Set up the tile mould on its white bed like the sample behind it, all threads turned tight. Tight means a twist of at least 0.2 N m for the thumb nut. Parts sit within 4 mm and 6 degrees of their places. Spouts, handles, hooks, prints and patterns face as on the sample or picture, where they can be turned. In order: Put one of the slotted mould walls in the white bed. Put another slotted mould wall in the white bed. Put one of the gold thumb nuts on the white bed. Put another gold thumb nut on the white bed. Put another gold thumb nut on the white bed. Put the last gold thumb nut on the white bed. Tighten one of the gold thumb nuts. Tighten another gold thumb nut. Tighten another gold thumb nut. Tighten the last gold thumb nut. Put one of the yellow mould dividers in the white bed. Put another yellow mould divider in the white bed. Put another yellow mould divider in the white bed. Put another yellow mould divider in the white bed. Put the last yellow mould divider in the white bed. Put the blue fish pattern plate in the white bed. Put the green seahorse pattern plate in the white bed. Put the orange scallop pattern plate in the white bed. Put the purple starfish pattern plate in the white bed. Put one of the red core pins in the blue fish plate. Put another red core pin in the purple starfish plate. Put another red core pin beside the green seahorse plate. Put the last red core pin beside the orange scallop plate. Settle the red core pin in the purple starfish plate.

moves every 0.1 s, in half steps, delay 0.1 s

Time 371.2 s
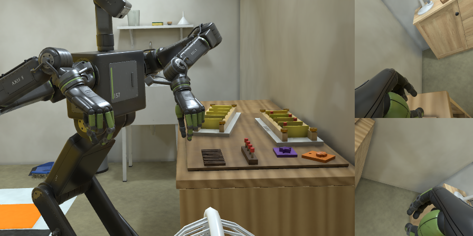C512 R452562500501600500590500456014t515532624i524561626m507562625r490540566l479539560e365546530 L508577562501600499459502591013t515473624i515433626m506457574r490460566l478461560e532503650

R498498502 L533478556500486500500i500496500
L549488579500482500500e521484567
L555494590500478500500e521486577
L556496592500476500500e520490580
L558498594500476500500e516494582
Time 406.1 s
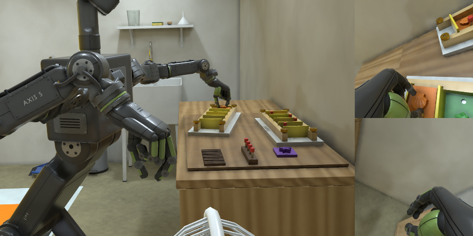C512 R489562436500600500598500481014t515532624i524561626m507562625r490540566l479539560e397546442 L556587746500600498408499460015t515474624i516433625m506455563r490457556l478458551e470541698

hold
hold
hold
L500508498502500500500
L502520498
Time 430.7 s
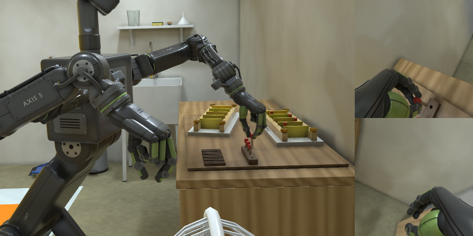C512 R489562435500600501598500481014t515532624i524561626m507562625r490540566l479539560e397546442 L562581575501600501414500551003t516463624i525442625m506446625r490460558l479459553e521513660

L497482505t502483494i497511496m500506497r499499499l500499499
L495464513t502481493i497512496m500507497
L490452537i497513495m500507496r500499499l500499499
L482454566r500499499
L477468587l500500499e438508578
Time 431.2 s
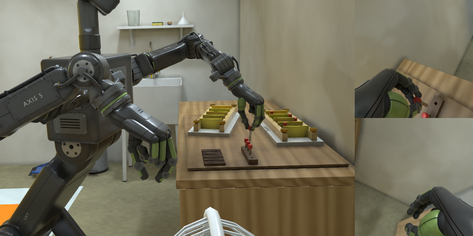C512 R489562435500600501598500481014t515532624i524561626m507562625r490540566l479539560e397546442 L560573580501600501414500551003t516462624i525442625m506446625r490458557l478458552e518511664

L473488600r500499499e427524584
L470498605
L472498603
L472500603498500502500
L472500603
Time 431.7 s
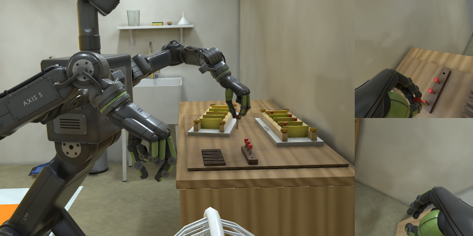C512 R489562435500600500598500481014t515532624i524561626m507562625r490540566l479539560e397546442 L553571610500600500414500551002t516462624i525442625m506447624r490457556l478458551e493524690

L474498602
L474498602
L474500602i496514495m500505498
L474500602e417570513
L474498602e427570502
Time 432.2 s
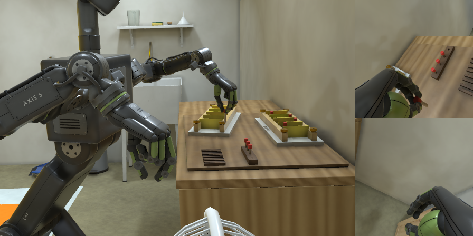C512 R489562435501600500598500481014t515532624i524561626m507562625r490540566l479539560e397546442 L546571636500600500414500551002t516462624i525442626m506447624r490457556l478458551e473539697

L474500602500500500500
L476500602i496515494
L474500602
L474498602e461528492
L474500602e469526491
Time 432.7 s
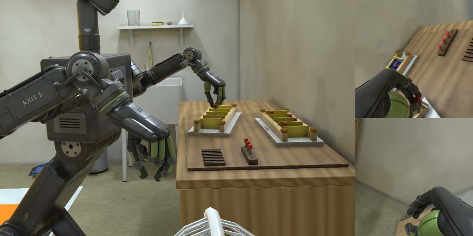C512 R489562435501600500598500481014t515532624i524561626m507562625r490540566l479539560e397546442 L538571667500600499414500550002t516462624i524442626m506448624r490457556l478458551e452556696

L475502600e474522492
L477508597e480514494
L481526580
L486542558
L492542530
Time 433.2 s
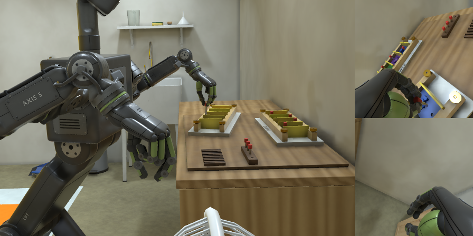C512 R489562435501600500598500481014t515532624i524561626m507562625r490540566l479539560e397546442 L532575689500600499414501550002t516462624i524442626m506448624r490457556l478458551e447560694

L498530511
L502514500i497516493m500503499
hold
hold
L502498500
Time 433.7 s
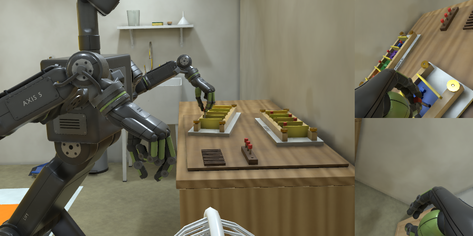C512 R489562435501600500598500481014t515532624i524561626m507562625r490540566l479539560e397546442 L531580691500600500414500551002t516462624i525443625m506447625r490457556l478458551e444561693

hold
hold
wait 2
L502498498
L503498495t504481492i495515493
hold
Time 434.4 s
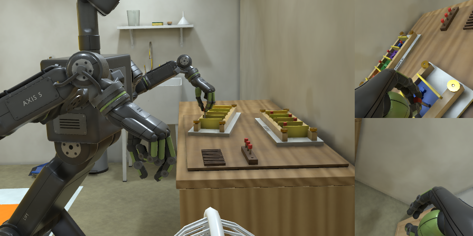C512 R489562435501600500598500481014t515532624i524561626m507562625r490540566l479539560e397546442 L531580691500600500414500550002t515462624i526443625m506447625r490457556l478458551e445561694

hold
L502500500
hold
L502502500
L502510500
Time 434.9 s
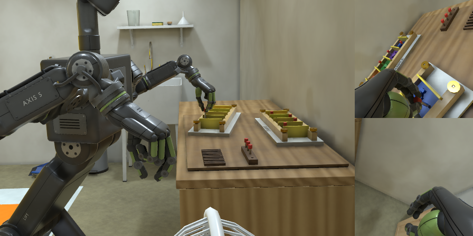C512 R489562435501600500598500481014t515532624i524561626m507562625r490540566l479539560e397546442 L531580691500600500414500550002t516461624i525442625m506447625r490457556l478458551e445561694

L500516502500498500500
L500518502e496514493
L500516500e497512495
L502512500
L502510500
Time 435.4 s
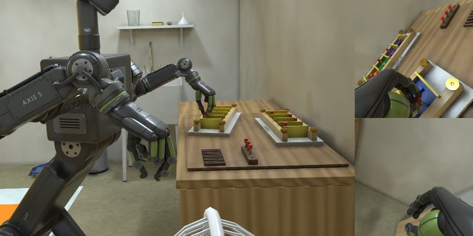C512 R489562435500600500598500481014t515532624i524561626m507562625r490540566l479539560e397546442 L531585691500600500413500550002t516461624i524442625m506447625r490457556l478458551e444563693

L502508500t503482493i496517493
L500508500500500500500
hold
hold
hold
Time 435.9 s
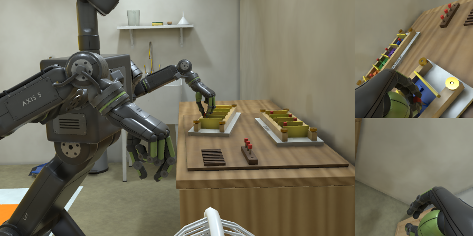C512 R488562435501600500598499481014t515532624i524561626m507562625r490540566l479539560e397546442 L532585691501600500413501550002t516461624i525442625m506447625r490457556l478458551e443563692

L500500500
L502494500
L502490500500500500500
L502486500
L502488498
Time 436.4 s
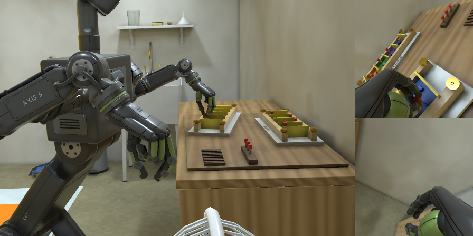C512 R489562435501600500598500481014t515532624i524561626m507562625r490540566l479539560e397546442 L532585692500600499413500550002t516462624i525442625m506447625r490457556l478458551e444563693

hold
L502498500
hold
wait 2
L498504498499500494500
L496508499500500490500
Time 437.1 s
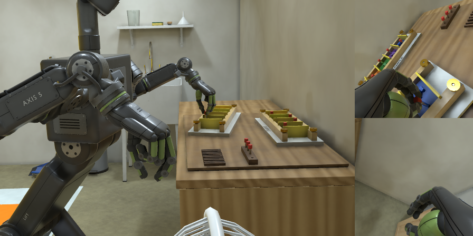C512 R489562435501600500598500481014t515532624i524561626m507562625r490540566l479539560e397546442 L532583691500600499413501550002t516462624i525442625m506447625r490457556l478458551e444562693

L498508500
L500508500500500498500
L502508500
L502508500
hold
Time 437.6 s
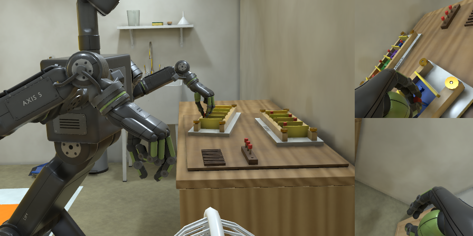C512 R489562435501600500598500481014t515532624i524561626m507562625r490540566l479539560e397546442 L531586691505600499413505550002t516462624i525442625m506447625r490457556l478458551e441565691

hold
L500500498
hold
hold
hold
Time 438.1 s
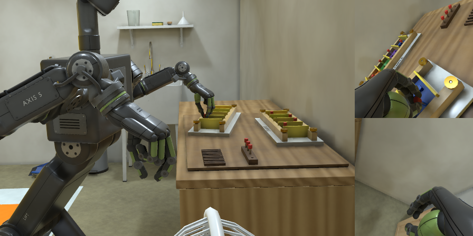C512 R489562435501600500598500481014t515532624i524561626m507562625r490540566l479539560e397546442 L531586691505600499413505550002t516462624i525442625m506447625r490457556l478458551e441565691

L502502500
L502506500
hold
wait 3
L502500500t503487495i497513495m500502499
Lt501495499i499505499m500501500
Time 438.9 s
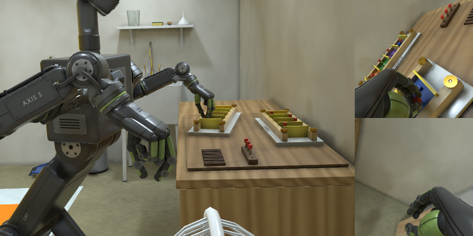C512 R489562435501600500598500481014t515532624i524561626m507562625r490540566l479539560e397546442 L531587691505600499413505550002t516462624i525442625m506447625r490457556l478458551e441565691

Lt500501500i500499500m500499500
Lt500503500i500497500m500497500
Lt500505500i500495500m500494500
Lm500495500
Lt500502500i499498500m500495500r500500501l500500501
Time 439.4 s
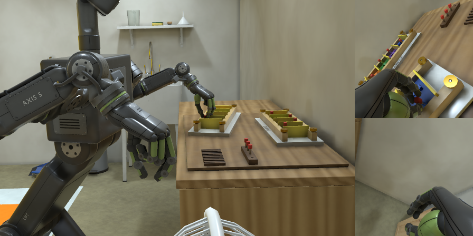C512 R489562435501600500598500481014t515532624i524561626m507562625r490540566l479539560e397546442 L531588692505600499413505550011t516466624i525438626m506443625r490457556l478458551e441565691

Lt499501500i499500499m500496500r500500503l501502504
Lt499501500r500501503l500501503
L502498498i499501500r500502507l501502505
Lr500501504l500500503e503506497
Lr500500504l500500503
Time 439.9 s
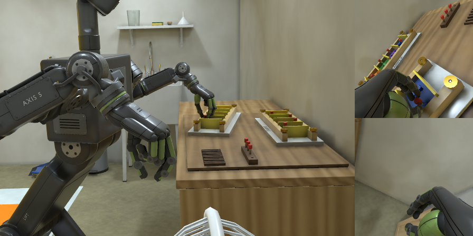C512 R489562435501600500598500481014t515532624i524561626m507562625r490540566l479539560e397546442 L531587691505600499413505550015t515468624i524437625m506438625r490459561l478460555e441565691

Lr500500502l500500502
Lr500500502
Lr500500502l501500501
L502496500t500505500i500496500m500496500r500500502l501500501
L502482500
L503466493r500501501
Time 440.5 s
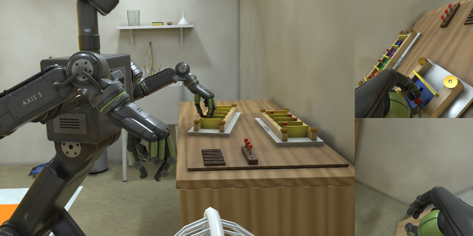C512 R489562435501600500598500481014t515532624i524561626m507562625r490540566l479539560e397546442 L531587691505600499413505550017t515469624i523437626m506437625r490459565l479460558e441566691

L513462466l500501501
L522466436e520490508
L529478411500500502500e525490509
L533492402500500502500e529486510
L532498398e533480511
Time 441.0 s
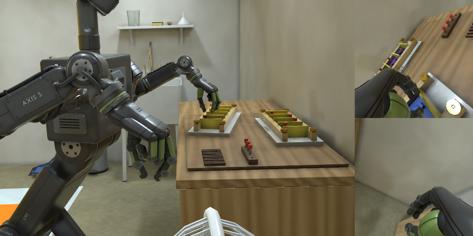C512 R489562435501600500598500481014t515532624i524561626m507562625r490540566l479539560e397546442 L536579676504600499413504550024t515473624i524434626m506434625r490460566l479461560e447562694

L532498398e540474512
L532500398500500502500e550466513
L533500400e560458513
L533500400e570448509
L533498400e574430508
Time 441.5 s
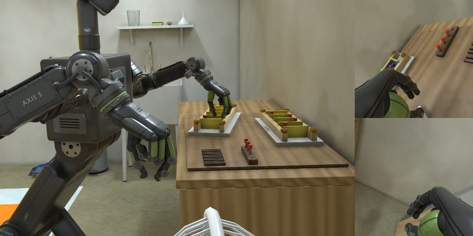C512 R489562435501600500598500481014t515532624i524561626m507562625r490540566l479539560e397546442 L544579652503600501413502550024t515473624i524434626m506434625r490460566l479461560e458554697

L533496400500500502500e583416504
L533500400e596416489
L532498398
L532498398498500500500
L533500400
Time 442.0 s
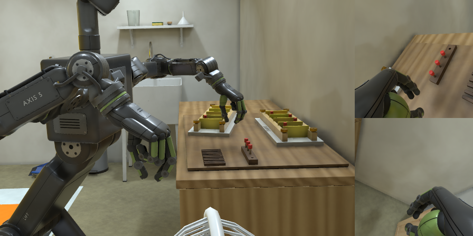C512 R489562435500600500598500481014t515532624i524561626m507562625r490540566l479539560e397546442 L554579621502600501413501550024t515473624i524434626m506434625r490460566l479461560e488528693

L533502402500500500500
L529508409500500502500
L524518423
L516524451
L505524478
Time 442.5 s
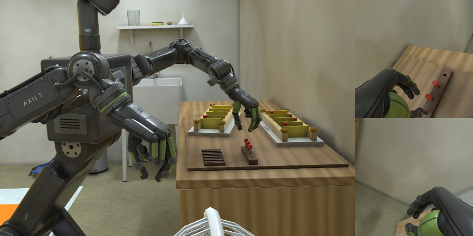C512 R489562435500600500598500481014t515532624i524561626m507562625r490540566l479539560e397546442 L561582598500600502414499550024t515473624i524434626m506434625r490460566l479461560e507517679

L501514496
L498504502
hold
hold
hold
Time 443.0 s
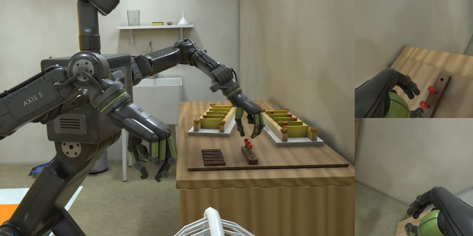C512 R489562435500600500598500481014t515532624i524561626m507562625r490540566l479539560e397546442 L562585595501600501414500550024t515473624i524434626m506434625r490460566l479461560e510518676

hold
hold
L497498505
hold
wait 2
L498514500
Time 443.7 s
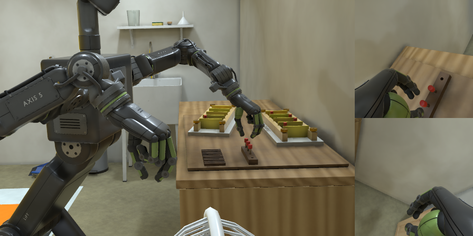C512 R489562435500600500598500481014t515532624i524561626m507562625r490540566l479539560e397546442 L562585596501600501414500550024t515473624i524434626m506434625r490460566l479461560e510518676

L498528498498502500500
L498532500
L498524502500500500500t500496500i500506500m500505500
L498514500
Lt500496500i500506500m500505500
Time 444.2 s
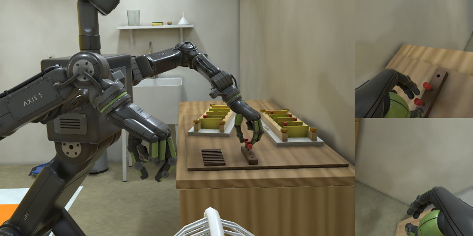C512 R489562435500600500598500481014t515532624i524561626m507562625r490540566l479539560e397546442 L562592595500600501414500551023t515472624i524435626m506435625r490460566l479461560e511520676

Lt500496500i500506499m500505500
L498498502i500506499m500505500
Lt500497500i500506500m500505500
Lt500496500m500505500
Lt500501500i500503500m500500499
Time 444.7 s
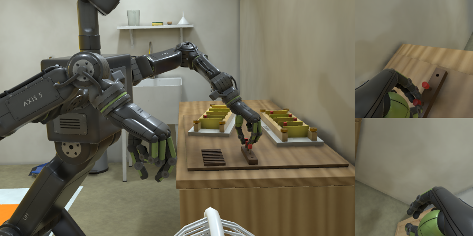C512 R489562435500600500598500481014t515532624i524561626m507562625r490540566l479539560e397546442 L562592595501600501414500551009t515467624i524445625m506443625r490460566l479461560e511521675

Lt500496499i499501499m500502499
Lt501491497i499503498m500504498r500500497l501499498
L500498502t501486496i499504498m500506498
L500484502t501488496i499505498r500500497l501500497
L498468500t501488496i499506498m499507497r500500497l500500497
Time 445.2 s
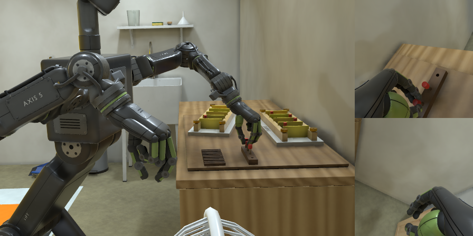C512 R489562435500600500598500481014t515532624i524561626m507562625r490540566l479539560e397546442 L562592595500600501414500551006t515465624i524446625m507444625r490460564l479461558e511521675

L498460500r500500497
L498458500r500500497l500500498
L498462502t500490497r500500497l500499498
L498470502
L498482502r500499497l500499498
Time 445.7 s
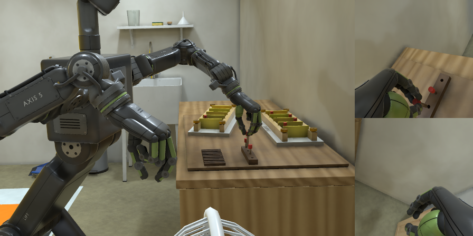C512 R489562435500600500598500481014t515532624i524561626m507562625r490540566l479539560e397546442 L562583595501600501414500551004t516464624i524447625m506444625r491460560l479460554e509518677

hold
Ll500499498
Lr499499499
L500496502t501487496i498506498m500508496
L500482508t501482494i498508497m500511495r499498499
L499468521t501481493i498509496
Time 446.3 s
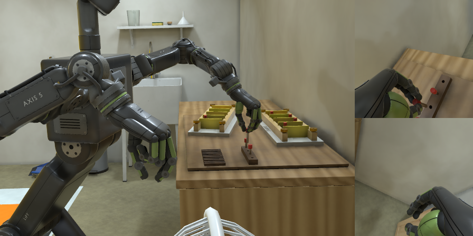C512 R489562435500600500598500481014t515532624i524561626m507562625r490540566l479539560e397546442 L562581595500600501414500551004t516464624i524447625m506444625r490459557l478459552e509517677

L493466549t501481493m499512494
L490474576i497509496
L489486597
L490494603m499513494
L490498603
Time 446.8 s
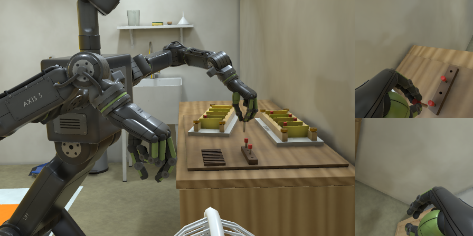C512 R489562435500600501598500481014t515532624i524561626m507562625r490540566l479539560e397546442 L560574610501600501414500551003t515464624i524448625m506444626r490457556l478459551e497522687

L490498603
L490500603
L490500603
L490500601e441548513
L490500601e452550507
